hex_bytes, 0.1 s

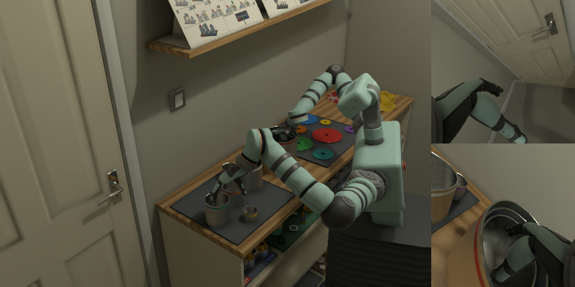R 238 1041 1733, 4 100 -6, -65 7 76, 81, tips 5 -6 104, 20 101 99, 4 102 104. L -9 803 1056, 0 100 0, 95 0 31, 81, tips 13 10 103, 18 -89 104, 3 -90 105. Base. Camera 1168, -3 50 86, 100 6 0

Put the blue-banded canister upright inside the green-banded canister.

80080080080080080000087A8AC8297EE7D781E7F77BE818800800800800800800000800800800800800800800800800800800800
